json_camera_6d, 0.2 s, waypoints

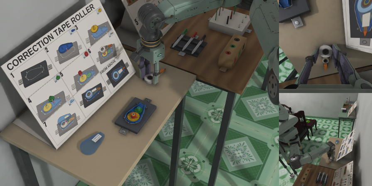R 38 -62 1405, 1 70 71, -67 -52 52, 40. Camera 1755, -1 -70 -71
{"arm": {"position": [0.038, -0.062, 1.405], "rotation": [-0.741, 0.482, -0.467, -0.672, -0.524, 0.524], "gripper": 0.040}}

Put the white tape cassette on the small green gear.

{"arm": {"position": [0.038, -0.069, 1.396], "rotation": [-0.741, 0.482, -0.467, -0.672, -0.524, 0.524], "gripper": 0.037}}
